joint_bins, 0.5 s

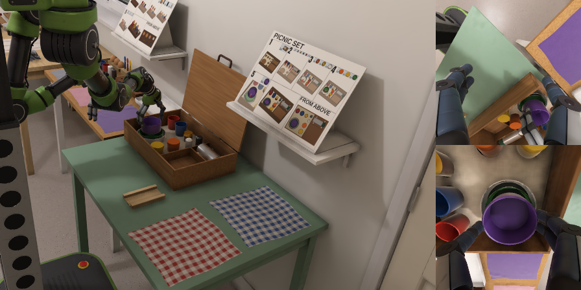R joints -50 39 48 -31 -59 -129, 541 254 116, 0 -1 -100, -99 -14 0, 84, tips 0 -49 145, 12 52 146, -12 52 147. L joints 15 -26 138 -17 -75 -155, 330 319 172, 0 0 -100, 76 65 0, 118, tips 0 68 146, 12 -67 147, -12 -67 147. Torso joints 678. Base. Camera -219 -1369 1027, 50 71 -49, 84 -53 9

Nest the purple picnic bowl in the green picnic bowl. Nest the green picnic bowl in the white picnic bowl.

129 130 120 127 133 131 140 128 128 128 128 128 128 128 128 128 128 128 128 128 128 128 239 128 128 128 128 128 128 128 128 128 128 128 128 128
